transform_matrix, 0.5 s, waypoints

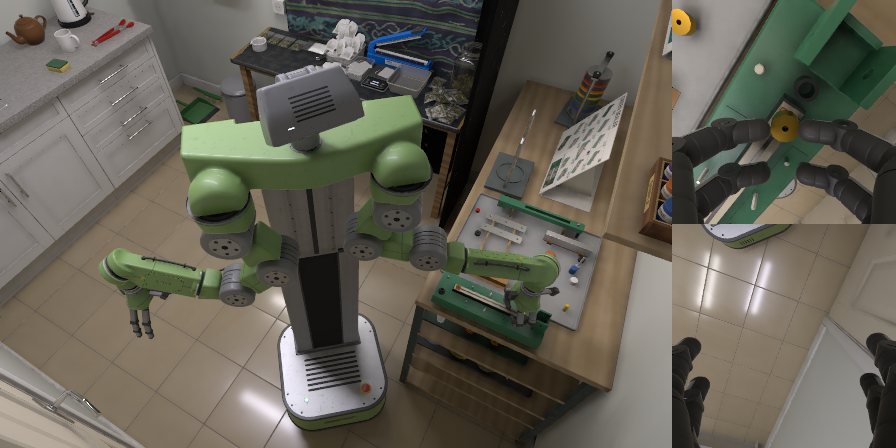R 21 -514 143, 0 0 -100, 95 -31 0, 126, tips 18 -74 147, 18 74 147, -18 74 147, -18 -74 147. L 204 573 78, 0 0 -100, 99 -11 0, 19, tips 19 17 130, 18 -18 130, -18 -18 130, -18 18 130. Base. Camera 730 -35 1341, -61 8 -79, 17 98 -4
right matrix: 0.307 0.952 0.002 0.021 0.952 -0.307 0.001 -0.514 0.001 0.002 -1.000 0.143; gripper: 0.126; thumb: 0.018 -0.074 0.147; index: 0.018 0.074 0.147; middle: -0.018 0.074 0.147; ring: -0.018 -0.074 0.147
left matrix: 0.107 0.994 0.001 0.204 0.994 -0.107 -0.001 0.573 -0.001 0.001 -1.000 0.078; gripper: 0.019; thumb: 0.019 0.017 0.130; index: 0.018 -0.018 0.130; middle: -0.018 -0.018 0.130; ring: -0.018 0.018 0.130
base: 0.000 0.000 0.000

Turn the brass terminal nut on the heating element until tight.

right matrix: 0.307 0.952 0.002 0.021 0.952 -0.307 0.000 -0.514 0.001 0.002 -1.000 0.143
left matrix: 0.411 0.912 0.006 0.199 0.912 -0.411 0.006 0.575 0.008 0.003 -1.000 0.078; gripper: 0.000; thumb: 0.018 0.004 0.123; index: 0.018 0.002 0.120; middle: -0.018 0.000 0.122; ring: -0.018 0.000 0.122
